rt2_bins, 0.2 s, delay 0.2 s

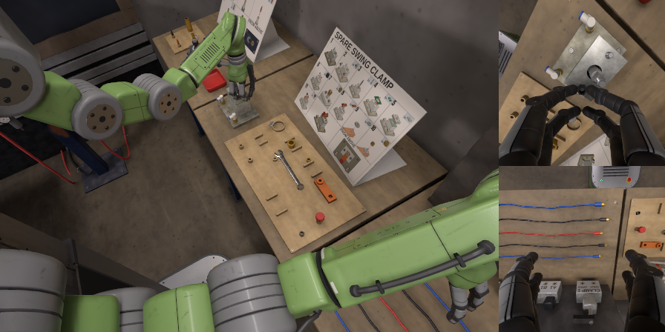R 561 -319 269, 0 0 -100, 0 100 0, 126, tips 18 -74 147, 18 74 147, -18 74 147, -18 -74 147. L 559 426 100, 0 0 -100, 81 59 -1, 11, tips 19 14 146, 18 -14 146, -18 -9 145, -18 9 145. Base. Camera 299 -316 817, 15 53 -83, 88 -46 -14

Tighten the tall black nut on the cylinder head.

0 128 128 128 128 128 128 0 128 128 128 128 128 128 128 128 128 128 128 128 122 129 129 128 128 38 255 128 126 127 128 129 127 128 130 127 128 126 127 128 128 128
